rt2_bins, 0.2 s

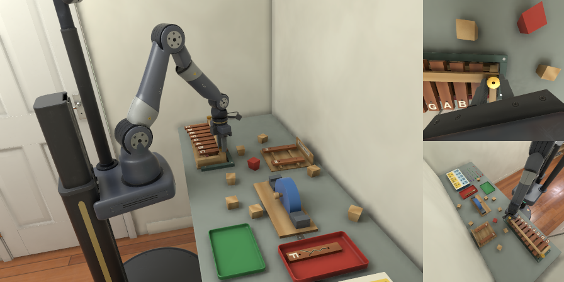R 434 77 87, -1 0 -100, 10 -100 0, 27. Base. Camera -17 -1040 737, 30 84 -45, 92 -38 -9

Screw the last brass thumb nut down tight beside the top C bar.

0 128 128 128 126 127 44 210 128 128 128
